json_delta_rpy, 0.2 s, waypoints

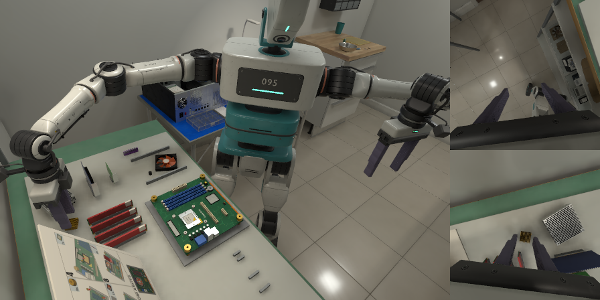R 551 -514 54, 0 0 -100, -92 -40 -1, 42. L 300 368 199, 0 0 -100, 45 -89 0, 90. Base. Camera 949 -44 703, -78 -7 -63, -15 99 7

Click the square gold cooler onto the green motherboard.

{"right": {"position": {"x": -1.5, "y": 1.0, "z": -11.1}, "rotation": {"roll": -0.2, "pitch": -0.2, "yaw": 0.0}}, "left": {"position": {"x": 0.8, "y": -0.4, "z": -0.3}, "rotation": {"roll": 0.0, "pitch": 0.0, "yaw": -0.2}}}
